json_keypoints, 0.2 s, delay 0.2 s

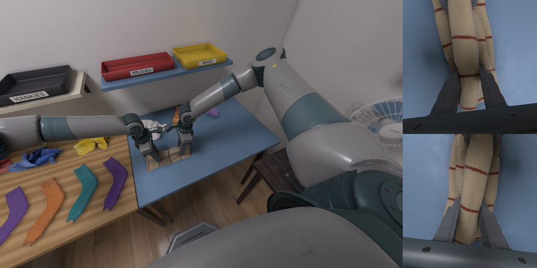R 557 -83 23, 1 24 -97, 100 -4 0, 31. L 564 38 24, -1 -14 -99, -100 5 1, 32. Base. Head -23 49. Camera 127 -30 651, 60 -25 -76, -38 -92 0
{"right": {"points": [555.5, -111.6, 139.7, 531.5, -82.3, 22.9, 582.6, -84.3, 23.1]}, "left": {"points": [565.7, 54.6, 142.9, 538.3, 39.1, 24.3, 589.9, 36.4, 24.0]}, "base": [0.0, 0.0, 0.000], "head": [-0.395, 0.858]}

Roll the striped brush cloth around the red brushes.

{"right": {"points": [557.3, -111.3, 139.2, 535.1, -82.1, 22.5, 582.5, -83.8, 22.7]}, "left": {"points": [567.5, 54.4, 142.6, 543.1, 38.4, 23.8, 590.8, 36.2, 23.8]}, "base": [0.3, 0.0, 0.000]}
